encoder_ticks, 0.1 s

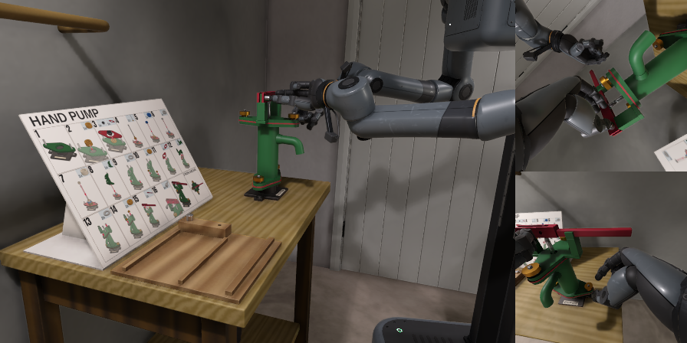R joints -14 21 -30 122 -4 -48 73, 488 -101 172, 24 59 -77, 93 -38 0, 10, tips 17 28 123, 25 65 125, 6 44 75, -13 40 67. L joints -2 32 -36 103 -35 14 -32, 550 46 255, 98 -22 0, 22 98 0, 22, tips 17 -28 124, 25 -66 124, 6 -66 124, -13 -41 66. Torso joints 751. Base. Camera 472 1016 326, 13 -96 -26, -99 -14 1
1885,2291,1707,3432,2008,1499,2881,10,17,28,123,25,65,125,6,44,75,-13,40,67,2029,2410,1640,3223,1652,2212,1689,22,17,-28,124,25,-66,124,6,-66,124,-13,-41,66,751,0,0,2048

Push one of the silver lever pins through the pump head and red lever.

1885,2291,1707,3432,2008,1499,2881,10,17,27,123,25,65,125,6,43,74,-13,40,67,2030,2410,1640,3221,1652,2213,1689,22,17,-28,124,26,-66,124,6,-66,124,-13,-41,67,751,0,0,2048
